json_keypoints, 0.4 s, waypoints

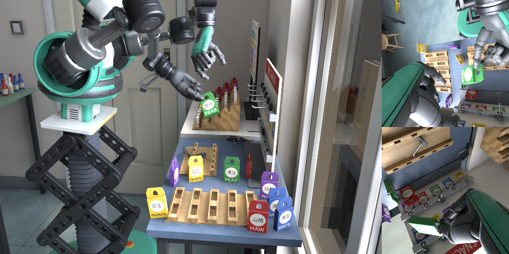R 427 -5 262, 79 -55 -25, 30 71 -63, 0, tips 15 41 125, 16 54 125, 6 45 64, -10 43 57, -22 41 52. L 474 -57 377, 56 19 -81, 65 51 56, 43, tips 15 -7 124, 15 -86 125, 6 -44 74, -10 -40 66, -22 -39 59. Base. Camera 528 -1213 583, -11 94 -33, 99 11 0
{"right": {"points": [331.7, 61.1, 292.2, 424.0, -12.5, 268.7, 430.0, 1.7, 256.0], "thumb": [15.1, 40.6, 124.5], "index": [16.3, 53.5, 125.5], "middle": [6.5, 44.8, 64.0], "ring": [-9.7, 42.7, 57.2], "little": [-21.8, 41.4, 52.3]}, "left": {"points": [406.9, -79.1, 474.1, 493.9, -40.5, 394.7, 453.3, -72.5, 359.3], "thumb": [14.9, -7.1, 123.9], "index": [15.2, -85.8, 125.3], "middle": [6.5, -43.7, 74.0], "ring": [-10.2, -39.9, 65.9], "little": [-21.6, -39.1, 59.2]}, "base": [0.0, 0.0, 0.000]}

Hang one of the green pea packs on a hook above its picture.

{"right": {"points": [311.8, 82.8, 296.7, 407.7, 11.4, 282.2, 413.6, 24.8, 268.5], "thumb": [16.0, 48.7, 121.6], "index": [17.3, 45.5, 122.7], "middle": [6.5, 44.9, 63.9], "ring": [-9.8, 42.9, 57.0], "little": [-21.2, 40.6, 52.1]}, "left": {"points": [385.3, -66.9, 406.1, 467.6, -22.3, 324.7, 417.2, -36.0, 290.3], "thumb": [15.1, -7.7, 123.9], "index": [15.3, -85.8, 125.1], "middle": [6.5, -43.6, 73.6], "ring": [-10.2, -39.9, 66.1], "little": [-21.4, -39.1, 59.2]}, "base": [0.1, 0.0, 0.000]}
